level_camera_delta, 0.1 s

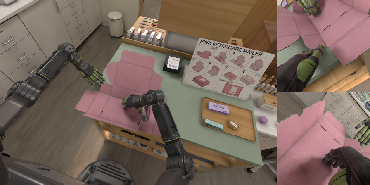R 4 713 348, 2 100 8, -97 0 26, 77, tips 15 0 124, 21 92 125, 4 93 125, -13 94 121, -27 95 107. L -295 701 547, -16 99 5, -94 -16 30, 28, tips 55 -104 74, 26 -141 101, 4 -153 102, -18 -145 98, -40 -123 85. Base. Camera 1580, 5 83 55, 100 -5 0

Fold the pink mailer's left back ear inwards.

R499513499498501495505t500500500i500510498m500500500r500500500l499501500 L518505494502502501499t500500500i500498497r500500500l500500501 B500500500
